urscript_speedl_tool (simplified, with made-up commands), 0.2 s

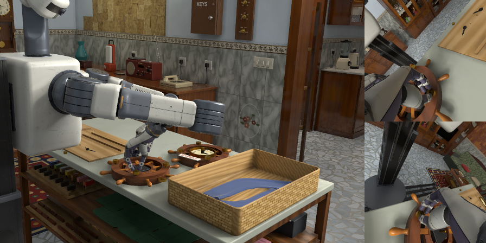R -152 528 1368, 0 100 0, -100 0 7, 7, tips 15 36 125, 24 58 126, 6 58 125, -10 40 66, -21 39 59. L -136 528 1568, 0 100 0, 90 0 44, 7, tips 15 -35 125, 24 -57 125, 6 -58 125, -10 -40 66, -21 -39 60. Base. Camera 599, 1 25 97, 100 -3 0

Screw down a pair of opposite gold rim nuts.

right: speedl(in_tool([0.000, -0.001, -0.005, 0.00, -0.02, -1.90]), a=5)
right: rq_move(236)
right: set_thumb([0.000, 0.000, 0.000])
right: set_index([0.000, 0.000, 0.000])
right: set_middle([0.000, 0.000, 0.000])
right: set_ring([0.000, 0.000, 0.000])
right: set_little([0.000, 0.000, 0.000])
left: speedl(in_tool([0.000, 0.004, 0.001, -0.01, 0.03, -1.84]), a=5)
left: rq_move(236)
left: set_thumb([0.000, 0.000, 0.000])
left: set_index([0.000, 0.000, 0.000])
left: set_middle([0.000, 0.000, 0.000])
left: set_ring([0.000, 0.000, 0.000])
left: set_little([0.000, 0.000, 0.000])
set_base([0.000, 0.000, 0.00])
